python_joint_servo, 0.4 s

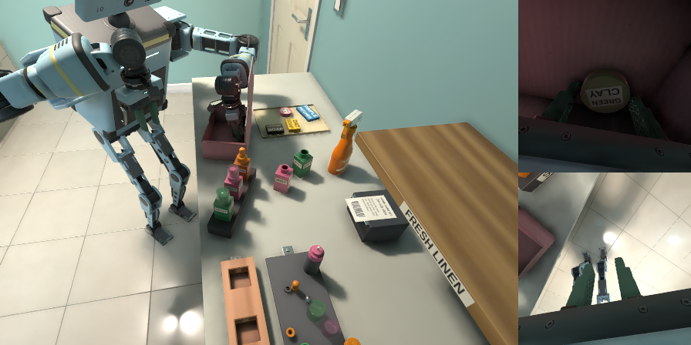R joints 137 45 -90 100 -68 104 -122, 460 -230 256, 0 0 -100, 0 -100 0, 30. L joints 106 32 -90 105 73 -92 104, 498 140 23, 18 12 -98, -51 86 1, 71. Torso joints 451. Base. Camera 1061 -605 735, -36 59 -72, 83 56 4
right.servo_j([2.389, 0.784, -1.574, 1.747, -1.192, 1.817, -2.133])
right.gripper.move(0.030)
left.servo_j([1.846, 0.553, -1.578, 1.838, 1.275, -1.603, 1.822])
left.gripper.move(0.071)
torso.move(0.451)
base.move(0.000, 0.000, 0.000)

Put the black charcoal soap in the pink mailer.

left.servo_j([1.858, 0.555, -1.567, 1.844, 1.289, -1.616, 1.821])
